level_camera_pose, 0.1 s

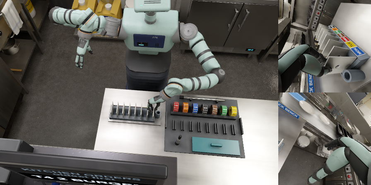R -258 887 696, 0 100 0, -45 0 -89, 81, tips 13 -10 103, 18 89 104, 3 90 105. L 81 1141 541, -4 93 -38, 100 5 4, 0, tips 13 -31 104, 20 -42 105, 5 -44 104. Base. Camera 1249, 0 87 50, 100 0 0
R435722424500600500455500411081t500500500i500500500m500500500 L520785385496593462600505504000t500500500i500500500m500500500 B500500500

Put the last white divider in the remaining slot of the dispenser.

R436722424 L521787387495589454600507503000t503487495i499504497m499505498
